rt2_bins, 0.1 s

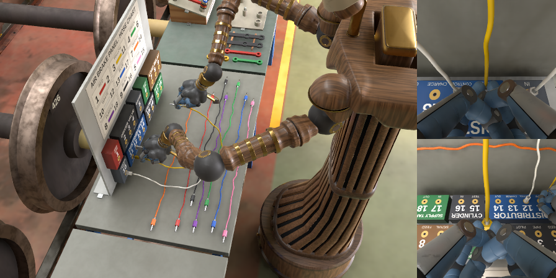R 720 -29 229, 57 0 -82, 59 70 40, 0, tips 0 28 134, -29 2 101, 4 16 174, -15 -4 174. L 850 194 65, 58 0 -82, -57 71 -41, 0, tips 0 -27 135, -29 -2 100, 1 -15 178, -14 0 181. Base. Camera 221 1337 1705, 17 -62 -77, -98 -22 -4

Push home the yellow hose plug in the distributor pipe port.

0 128 128 128 128 128 128 255 128 128 128 128 128 128 128 128 128 128 128 128 131 128 128 128 128 128 255 128 128 128 128 128 128 128 128 128 128 128 128 128 128 128
